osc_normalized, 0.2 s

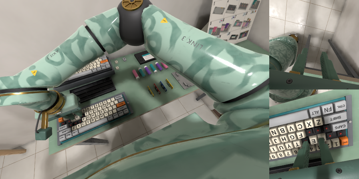R 372 155 43, 0 0 -100, 0 100 0, 22. L 340 452 121, 0 0 -100, 100 1 0, 30. Base. Head -24 60. Camera 178 -26 440, 46 -20 -87, -40 -92 0

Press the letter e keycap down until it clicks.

[-0.029, 0.004, 0.038, 0.000, 0.000, 0.000, 1.00, 0.000, 0.000, 0.000, 0.000, 0.000, 0.000, 0.45, 0.000, 0.000, 0.000, 0.000, 0.000]
